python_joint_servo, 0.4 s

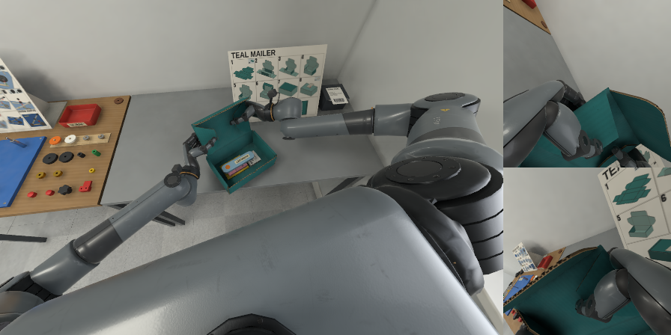R joints 38 71 -74 106 34 8 121, 566 -107 971, -4 95 -29, 97 -3 -25, 26, tips 16 26 123, 26 70 125, 6 67 124, -14 64 121. L joints 18 47 -57 118 130 38 15, 521 1 966, 47 -88 8, -87 -44 21, 37, tips 17 -13 123, 25 -65 125, 6 -67 124, -14 -63 121. Torso joints 723. Base. Head -20 63. Camera 109 -21 1458, 43 -16 -89, -34 -94 0
right.servo_j([0.666, 1.236, -1.283, 1.857, 0.592, 0.142, 2.108])
right.gripper.move(0.026)
right.move_thumb(0.016, 0.026, 0.123)
right.move_index(0.026, 0.070, 0.125)
right.move_middle(0.006, 0.067, 0.124)
right.move_ring(-0.014, 0.064, 0.121)
left.servo_j([0.319, 0.823, -1.003, 2.065, 2.264, 0.664, 0.268])
left.gripper.move(0.037)
left.move_thumb(0.017, -0.013, 0.123)
left.move_index(0.025, -0.065, 0.125)
left.move_middle(0.006, -0.067, 0.124)
left.move_ring(-0.014, -0.063, 0.121)
torso.move(0.723)
base.move(0.000, 0.000, 0.000)
head.move(-0.349, 1.099)

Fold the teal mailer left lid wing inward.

right.servo_j([0.660, 1.234, -1.276, 1.859, 0.592, 0.138, 2.105])
right.gripper.move(0.025)
right.move_thumb(0.017, 0.027, 0.123)
right.move_index(0.026, 0.069, 0.125)
left.servo_j([0.337, 0.795, -1.007, 2.035, 2.273, 0.662, 0.259])
left.gripper.move(0.034)
left.move_thumb(0.017, -0.012, 0.123)
left.move_index(0.025, -0.066, 0.125)
left.move_middle(0.006, -0.060, 0.124)
left.move_ring(-0.013, -0.055, 0.121)
